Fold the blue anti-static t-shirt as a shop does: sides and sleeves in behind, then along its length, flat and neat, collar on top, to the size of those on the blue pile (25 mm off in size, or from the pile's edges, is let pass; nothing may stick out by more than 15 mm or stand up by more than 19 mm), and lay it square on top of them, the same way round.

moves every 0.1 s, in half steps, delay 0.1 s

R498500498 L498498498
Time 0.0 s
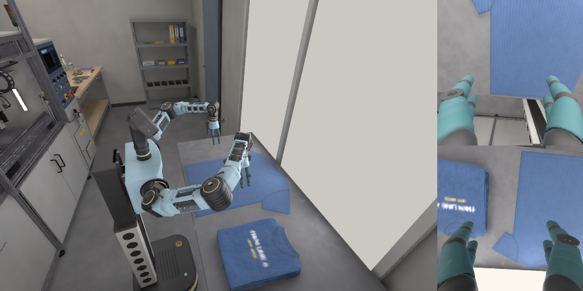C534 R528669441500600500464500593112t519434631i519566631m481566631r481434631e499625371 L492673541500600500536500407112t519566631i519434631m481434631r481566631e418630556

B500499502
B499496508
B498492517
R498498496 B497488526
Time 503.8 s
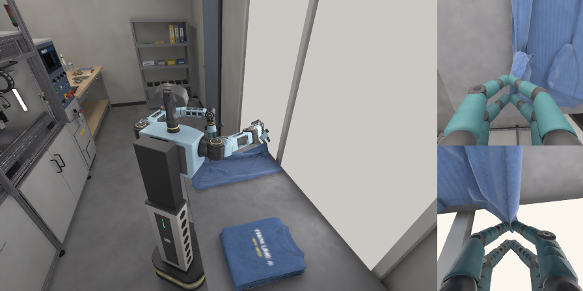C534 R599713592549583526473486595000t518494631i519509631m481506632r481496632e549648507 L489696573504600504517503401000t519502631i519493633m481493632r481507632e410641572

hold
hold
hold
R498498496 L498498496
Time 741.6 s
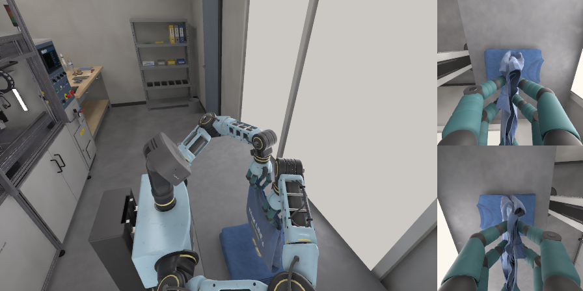C534 R551644361501600500403501476003t519495631i519514630m481511632r481492632e538611289 L542644400501600500597499524004t519509632i519489632m481490633r481509632e491603457

R456500492498500506500 L456498492498500506500
R455498490e496496490 L456500492
R455500490498500506500e496494490 L453500490498500506500
R453500490 L453500490
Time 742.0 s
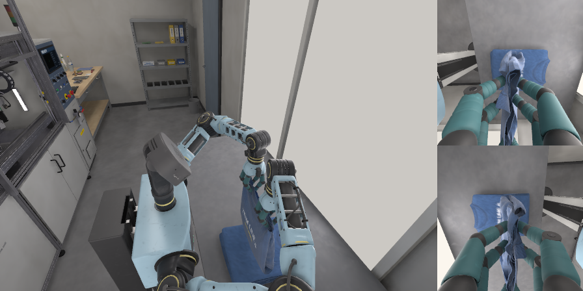C534 R544644359499600500403498476003t519495631i519514630m481511632r481492632e537611287 L534644399498600499597502524004t519509632i519489632m481490633r481509632e489603459

R451500490498500506500 L453500490500500506500
R453500490498500506500 L453500490498500506500
R453500490498500506500 L451500490498500506500r500473485
R453500488498500506500 L451502488498500506500
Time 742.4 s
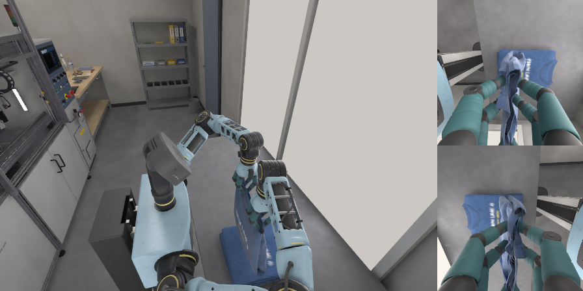C534 R536644358496600499403496476003t519495631i519514630m481511632r481492632e536611285 L527644397496600499597504524004t519509632i519489632m481490633r481509632e487603460

R451500488498500506500 L453502488498500506500
R453502488498500506500 L453502488498500506500
R455504488498500508500e496496492 L453504490498500506500
R457506490498500508500 L455506490498500508500
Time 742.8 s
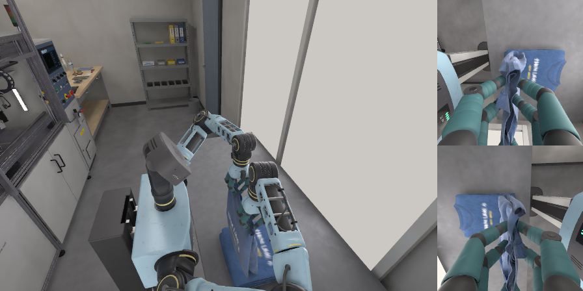C534 R528644356493600498403493476003t519495631i519514630m481511632r481492632e536611284 L519645395493600498597507524004t519509632i519489632m481490633r481509632e485603462

R457508490498500508500 L457508490498500508500
R457508490498500506500 L459508490498500508500e492496502
R459508490498500506500 L459508490
R461508490498500506500 L461508490500500506500
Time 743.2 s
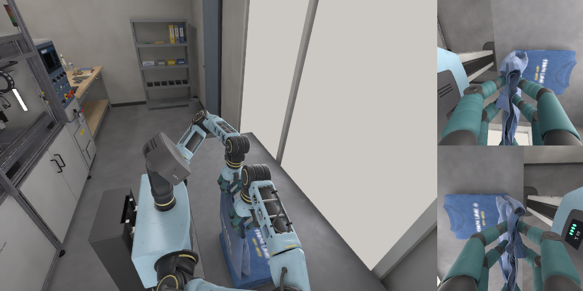C534 R521646354489599497404488476003t519495631i519514631m481512632r481492632e535610283 L511646394489599497596512524003t519509631i519489632m481490633r481509632e483603463

R465508490498500506500 L464508492500500506500
R468508492498500506500 L468508492498500506500
R470508491 L470508491498500506500
R474508493498500504500 L472508493
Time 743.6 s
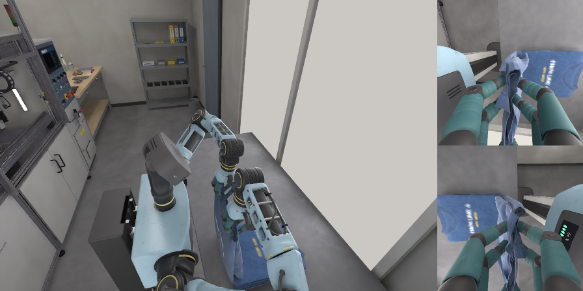C534 R515647353486599496404485477003t519495631i519515631m481512632r481492632e535611282 L505648392486599497596514524003t519509631i519489632m481490633r481509632e482602463

R476506493500500504500 L476506495498500504500
R484504495500500504500 L484502497
L492500496
hold
